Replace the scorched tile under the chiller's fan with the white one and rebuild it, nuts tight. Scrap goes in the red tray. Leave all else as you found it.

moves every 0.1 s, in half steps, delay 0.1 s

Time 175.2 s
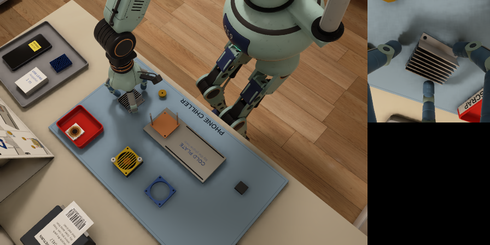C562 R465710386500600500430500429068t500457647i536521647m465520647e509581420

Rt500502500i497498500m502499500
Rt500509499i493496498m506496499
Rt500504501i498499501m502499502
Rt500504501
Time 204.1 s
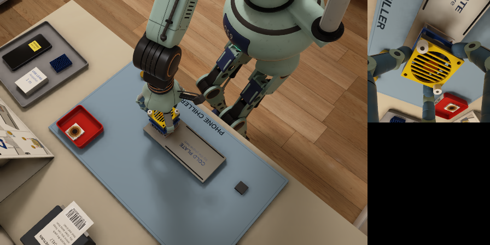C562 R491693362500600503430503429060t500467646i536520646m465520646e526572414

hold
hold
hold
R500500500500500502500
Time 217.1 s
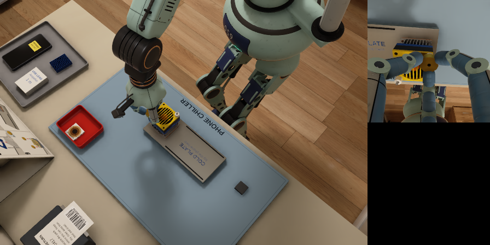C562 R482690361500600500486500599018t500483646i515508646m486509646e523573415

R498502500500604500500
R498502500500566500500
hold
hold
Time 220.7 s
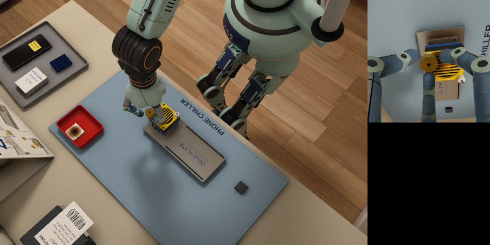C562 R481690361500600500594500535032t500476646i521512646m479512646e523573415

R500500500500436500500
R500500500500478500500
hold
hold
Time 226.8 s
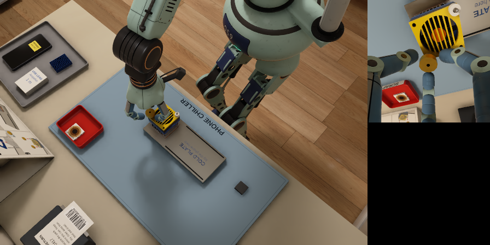C562 R482690361500600500512500401032t500476646i521512647m479512646e523573415

R498500500500388500500
R500500500500388500500
R500500500500390500500
R500500500500390500500
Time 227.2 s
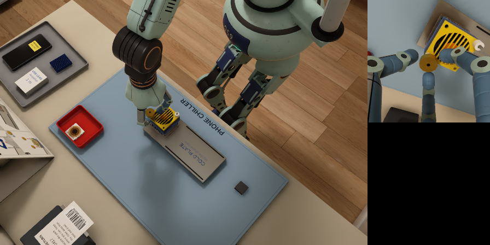C562 R481690361500600500583500444032t500476646i521512647m479512646e523573415

R500500500500390500500
R500500500500388500500
R500500500500388500500
R500500500500388500500
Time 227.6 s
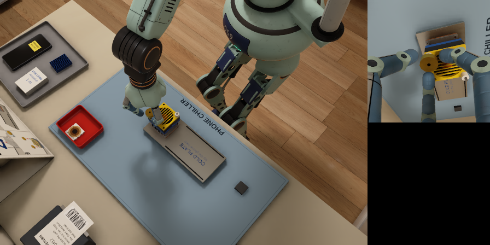C562 R481690361500600500597500525032t500476646i521512647m479512646e523574415

R500500500500396500500
R500500500500436500500
R500500500500478500500
hold
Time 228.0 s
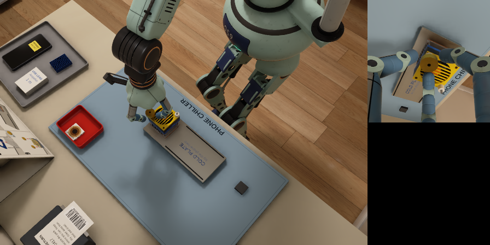C562 R482690361500600500573500568032t500476646i521512647m479512646e523574415

hold
Rt500504501i496498500m504498501
hold
Rt500504500i496498500m504498500
R500500500500510500500t500506500i495497500m505497500
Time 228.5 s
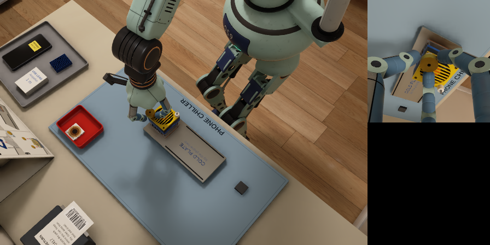C562 R481690361500600500573500568024t500480647i518510647m483510647e523574415

R500500500500548500500m505497500
R500500500500590500500t500501500i498499500m503499500
R500500500500608500500t500505497i493497496m506496496
R500500500500612500500t500510495i487493493m512493493
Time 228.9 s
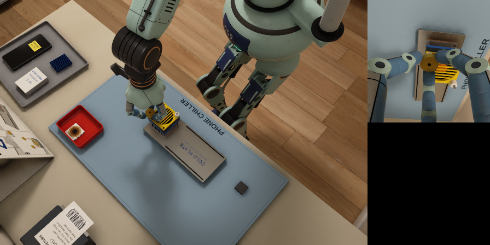C562 R481690361500600500598500519020t500481647i517509647m485509647e523573415

R500500500500612500500t500514493i482491490m516490490
R500500500500610500500
R502498500500612500500
R502498500500610500500m515492491
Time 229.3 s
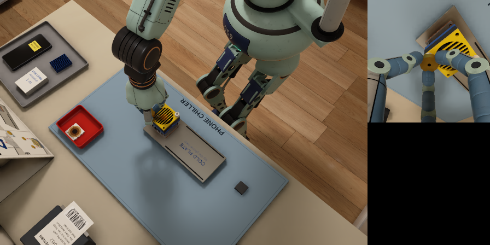C562 R481690361500600500579500438018t500483646i515508646m486507646e523573415

R502498500500612500500
R502498500500614500500
R502498500500612500500
R502498500500612500500
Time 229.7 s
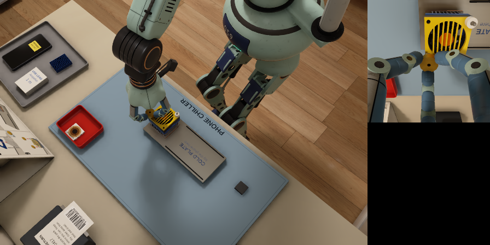C562 R481690361500600500505500400018t500483646i515509646m485507646e523573415

R500498498500610500500
R500498498500610500500
R500498498500610500500
R500500498498612500500
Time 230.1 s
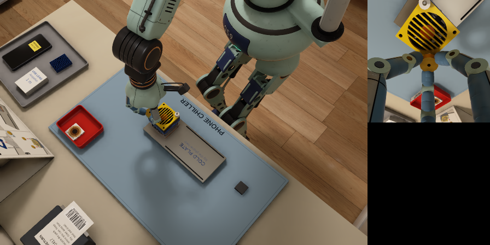C562 R481690361500600501429500429018t500483646i515509646m485507646e523574415

R500500498498612500500i485491491m517494491
R500498498500612500500
R500500498500614500500
R500500498500612500500
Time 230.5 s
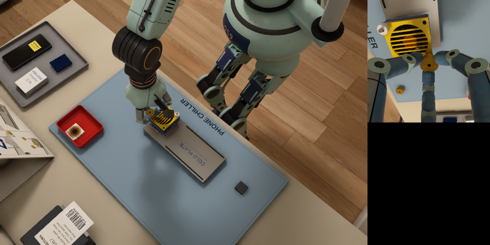C562 R482690361500600500400500508018t500483646i515508646m485508646e523574415

R498498498500610500500
R498498498500612500500
R498498498500612502500
R498498500500612502500
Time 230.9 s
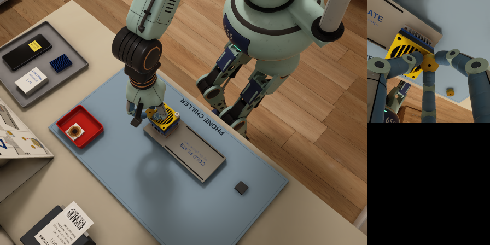C562 R482690361500600500439500579018t500483646i516508646m486509646e523574415

R498498500500612500500
R498500500500612500500
R498500500500612500500t500512494i484491491m515491491
R500498500500604500500
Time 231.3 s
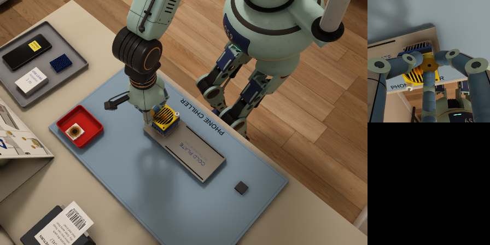C562 R482690361500600500520500598018t500483646i516508646m486509646e523574415

R500498500500564500500
hold
hold
hold
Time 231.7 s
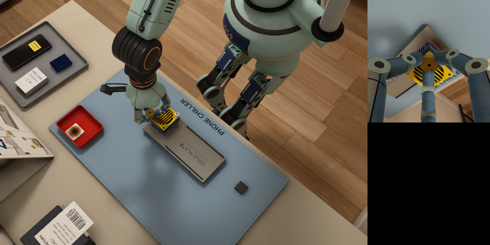C562 R482690361500600500546500589018t500483646i515509646m485508646e523574415

hold
hold
R500498502
Rm516493491
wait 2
Rt500506497i492495496m508496496
R500496502500492500500t500501500i499500500m500499500
R500496502500452500500t500498500i502501500m498501500
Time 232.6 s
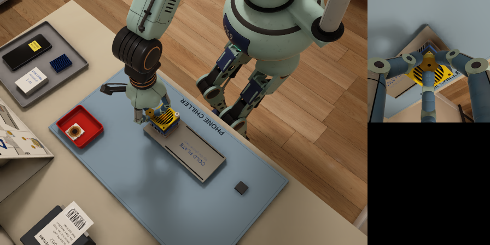C562 R482690361500600500544500590020t500482646i516509647m484508647e523573415

R500498500500412500500t500496500i504502500m497502500
R500500500500392500500t500494499i505502499m496505499
R500500500500390500500t500495500i505503500m496505500
R500500500500388500500i503502500m497503500
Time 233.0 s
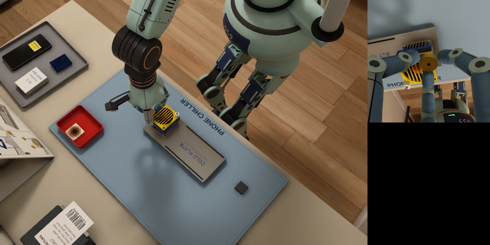C562 R481690361500600500471500596030t500476646i520511646m480511646e523573415

R500500500500390500500
R500500500500388500500
R500500500500390500500
R500500500500388500500
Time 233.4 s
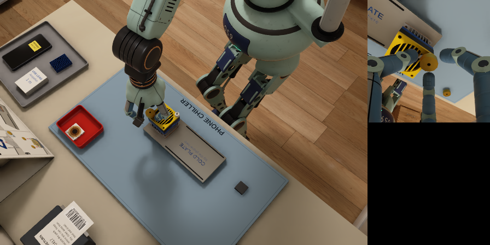C562 R482690361500600500409500542033t500475646i522512646m479512646e523573415

R500500500500388500500
R500500500500388500500
R500500500500390500500
R500500500500388500500
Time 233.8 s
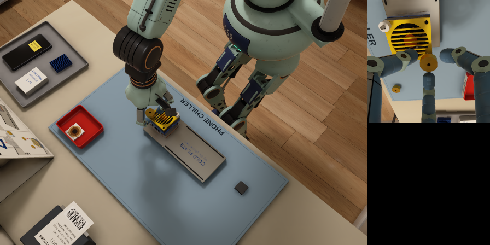C562 R482690361500600500409500459033t500475646i522512646m479512646e523573415

R500500500500388498500
R500500500500388500500
R500502500500390500500
R500500500502388500500
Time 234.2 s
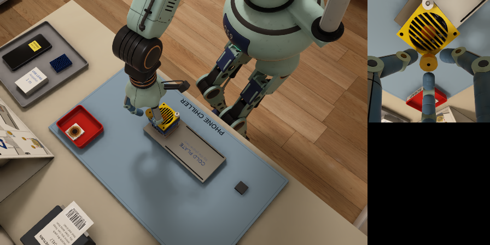C562 R482690361500600500470500405033t500475646i522512646m479512646e523573415

R500500500500388500500
R500500500500390500500
R500500500500388500500
R500500500500388500500
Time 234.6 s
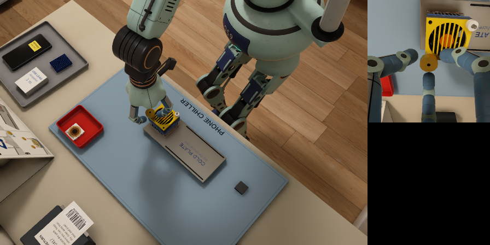C562 R482690361500600500551500414033t500475646i522512646m479512646e523573415

R500500500500388500500
R500500500500388500500
R500500500500390500500
R500500500500388500500
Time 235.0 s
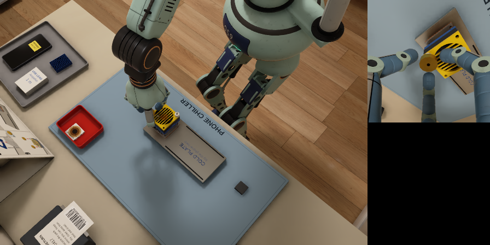C562 R482690361500600500598500483033t500475646i522512646m479512646e523573415

R500500500500390502500
R500500500500390502500
R500500500500396500500
R500500500500436500500
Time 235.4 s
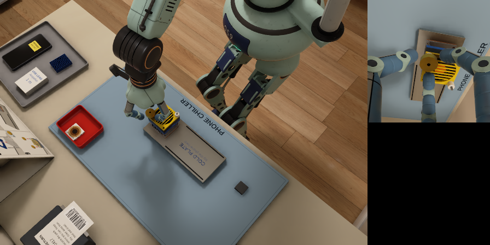C562 R482690361500600500580500560033t500475646i522512646m479512646e523573415

R500500500500478500500
hold
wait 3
R500502500
hold
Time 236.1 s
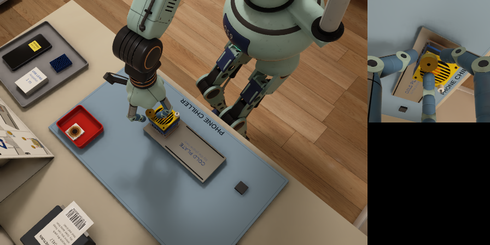C562 R482690361500600500574500568033t500475646i522512646m479512646e523573415

hold
hold
Rt500504500i496498500m504497500
hold
Rt500505500i496498500
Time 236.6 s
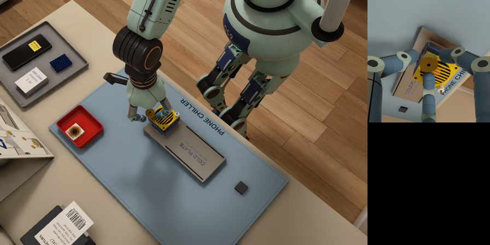C562 R482690361500600500574500568028t500478646i519511646m481511647e523573415

R500500500500510500500t500504500i496498500m504498500
R500500500500548500500t500504500i496498500m504498500
R500500500500588500500t500505500i496498500m504498500
R500500500500608500500t500502499i497498499m503498499
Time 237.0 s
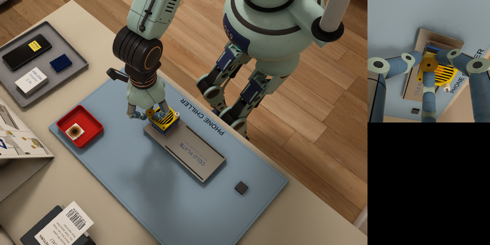C562 R482690361500600500592500538021t500482647i516509647m484510647e523573415

R500500500500612500500t500507497i492495496m509493495
R500500500500612500500t500511494i486492492m514490491
R500500500500608500500t500513494i484491491m516489490
R500500502500612500500m515490491
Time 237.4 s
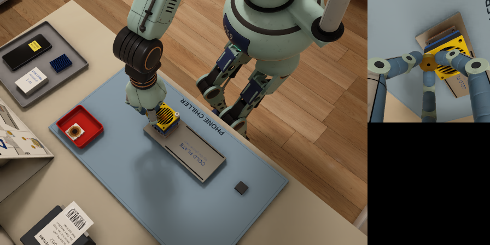C562 R481690361500600500590500457018t500483646i515509646m486509646e523573415

R500498502500612500500t500512494i485492492
R500498500500612500500
R502498500500610500500i486492492
R502498500500612500500
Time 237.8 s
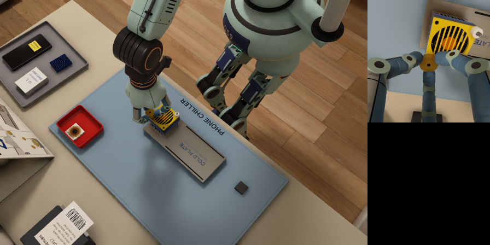C562 R481690361500600500527500404018t500483646i515509646m485509646e523574415

R502498500498610500500
R502498500498610500500
R502498500500610500500
R502498500500610500500m514489491
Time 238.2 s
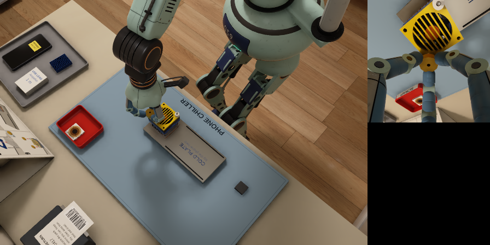C562 R481690361500600500446500416018t500483646i515509646m485509646e523573415

R502500500500610500500
R502500500500610500500
R500498500498612500500
R500498498498612500500
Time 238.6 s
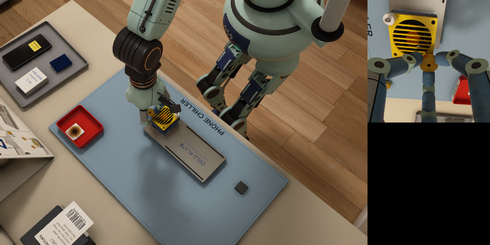C562 R481690361500600500401500485018t500483646i515509646m485508646e523574415

R500500498500610500500
R500500498500612500500
R500498498500612500500
R500498500500610500500
